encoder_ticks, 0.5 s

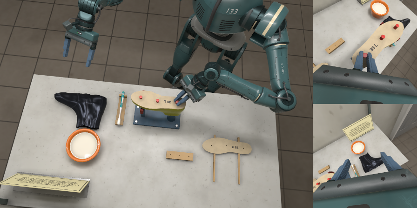R joints 69 45 -32 88 -123 87 13, 625 -328 400, 70 12 -71, 17 -98 0, 90. L joints 74 41 -77 123 -132 74 56, 478 69 233, 57 -28 -77, -44 -90 0, 12. Torso joints 444. Base. Camera 927 213 1346, -32 -18 -93, -57 82 4
2837,2563,1689,3049,646,3043,2193,90,2888,2514,1166,3447,552,2895,2686,12,444,0,0,2048

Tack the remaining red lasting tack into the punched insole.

2839,2561,1688,3045,646,3044,2191,90,2885,2514,1169,3446,550,2895,2685,0,443,0,0,2048
